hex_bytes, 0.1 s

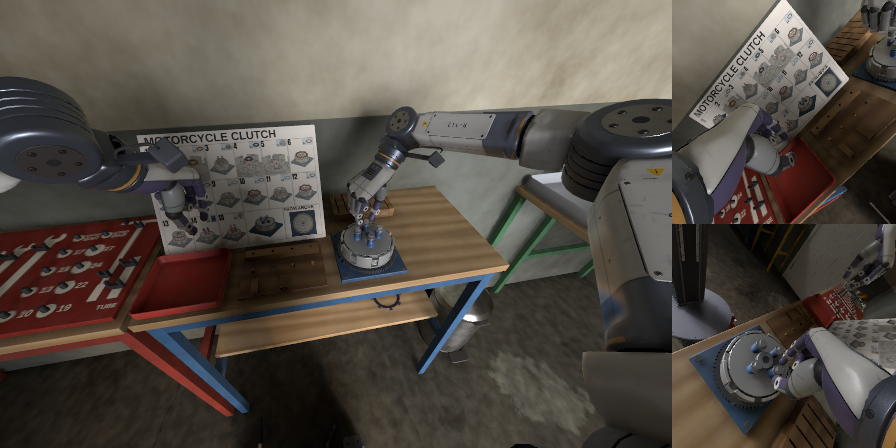R 75 370 448, -1 100 -1, -83 -1 -56, 9, tips 15 30 124, 15 64 126, 6 44 72, -10 41 64, -22 39 58. L -252 274 325, 0 100 0, -9 0 -100, 11, tips 15 -28 124, 15 -66 126, 7 -43 74, -10 -40 66, -22 -39 59. Base. Camera 1307, 0 65 76, 100 0 0

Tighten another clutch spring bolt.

8078017FF8017FE561E898008008008008008008007FE80C80080180C800800800800800800800800800E12800800800800800800800800800800800800800800800800800800
